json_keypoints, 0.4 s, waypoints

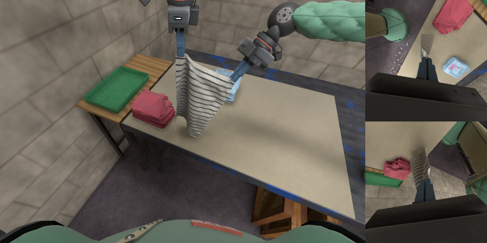R 617 -188 1164, -22 54 -81, -92 -39 -2, 1. L 596 2 1275, 0 0 -100, 99 -10 0, 2. Base. Head 0 52. Camera 140 -3 1520, 61 0 -79, 0 -100 0
{"right": {"points": [642.7, -253.2, 1262.0, 626.6, -184.2, 1164.5, 607.0, -192.7, 1164.2]}, "left": {"points": [596.5, 2.0, 1394.7, 606.9, 1.0, 1274.7, 585.3, 3.2, 1274.8]}, "base": [0.0, 0.0, 0.000], "head": [-0.001, 0.899]}

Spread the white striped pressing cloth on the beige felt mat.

{"right": {"points": [668.8, -245.6, 1274.7, 649.4, -189.5, 1170.0, 632.3, -199.8, 1169.5]}, "left": {"points": [590.6, 8.5, 1381.3, 600.4, 10.4, 1261.3, 580.7, 7.0, 1261.3]}, "base": [0.1, 0.0, 0.000]}
